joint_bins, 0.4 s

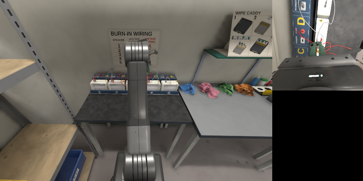R joints -5 47 45 -14 86 83, 713 -59 213, 5 -24 -97, -98 -22 1, 6. Torso joints 368. Base. Head 3 38. Camera -81 5 623, 79 4 -62, 5 -100 0

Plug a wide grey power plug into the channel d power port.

113 171 78 79 150 164 0 128 128 128 128 128 128
